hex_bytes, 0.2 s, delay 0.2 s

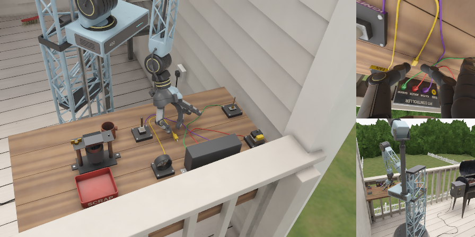R 50 1025 996, 26 90 -35, 75 4 66, 24, tips 0 -25 176, 30 119 162, 0 23 178, -30 125 157. Camera 1937, 5 70 71, 100 -7 0

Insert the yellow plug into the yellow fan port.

80C7FE87C800800800D67800800800800800800800800800800800800
